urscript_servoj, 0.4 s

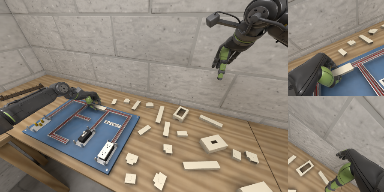R joints 115 39 -82 84 -104 94 -126, 563 -211 311, 0 0 -100, 98 -19 0, 96, tips 15 -12 123, 21 106 124, 4 106 125, -13 107 122, -28 104 102. L joints 71 66 -73 77 103 -49 -4, 567 380 31, -2 -31 -95, -98 19 -4, 10, tips 15 -29 124, 15 -64 125, 7 -44 63, -10 -43 56, -22 -41 51. Torso joints 369. Base. Camera 108 15 492, 79 13 -60, 16 -99 0
servoj([2.0103, 0.6725, -1.4383, 1.4702, -1.8075, 1.6383, -2.2022]) # right
rq_move(0) # right
set_thumb([0.015, -0.012, 0.123]) # right
set_index([0.021, 0.106, 0.124]) # right
set_middle([0.004, 0.106, 0.125]) # right
set_ring([-0.013, 0.107, 0.122]) # right
set_little([-0.028, 0.104, 0.102]) # right
servoj([1.2386, 1.1558, -1.2767, 1.3389, 1.7930, -0.8591, -0.0628]) # left
rq_move(227) # left
set_thumb([0.015, -0.029, 0.124]) # left
set_index([0.015, -0.064, 0.125]) # left
set_middle([0.007, -0.044, 0.063]) # left
set_ring([-0.010, -0.043, 0.056]) # left
set_little([-0.022, -0.041, 0.051]) # left
set_torso([0.369])
set_base([0.000, 0.000, 0.0000])

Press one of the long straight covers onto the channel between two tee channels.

servoj([2.0121, 0.6750, -1.4373, 1.4750, -1.8066, 1.6401, -2.2000]) # right
servoj([1.2565, 1.1630, -1.2710, 1.3580, 1.7790, -0.8777, -0.0362]) # left
rq_move(218) # left
set_thumb([0.016, -0.026, 0.124]) # left
set_index([0.016, -0.067, 0.125]) # left
set_middle([0.006, -0.045, 0.063]) # left
set_ring([-0.011, -0.043, 0.056]) # left
set_little([-0.021, -0.041, 0.052]) # left
set_base([0.000, 0.000, 0.0003])
